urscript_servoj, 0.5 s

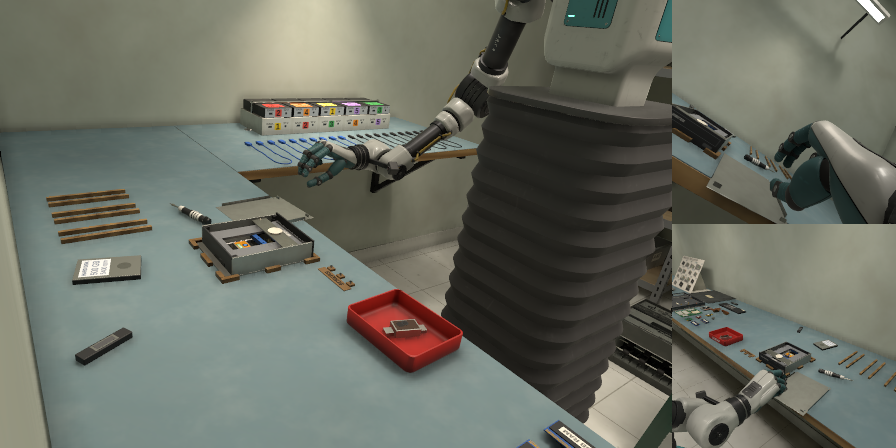R joints -28 29 84 19 35 10, 362 -406 874, 82 5 -58, 58 3 82, 21, tips 15 29 124, 24 65 126, 6 65 125, -10 40 66, -21 39 60. Torso joints 456. Base. Camera 924 517 1226, -53 -75 -40, -83 54 9
servoj([-0.4803, 0.5027, 1.4673, 0.3265, 0.6092, 0.1702])
rq_move(199)
set_thumb([0.015, 0.029, 0.124])
set_index([0.024, 0.065, 0.126])
set_middle([0.006, 0.065, 0.125])
set_ring([-0.010, 0.040, 0.066])
set_little([-0.021, 0.039, 0.060])
set_torso([0.456])
set_base([0.000, 0.000, 0.0000])

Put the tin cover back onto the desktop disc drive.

servoj([-0.1729, 0.3858, 0.8908, -0.0106, 0.9061, 0.3826])
set_thumb([0.014, 0.029, 0.124])
set_base([0.000, 0.000, -0.0004])
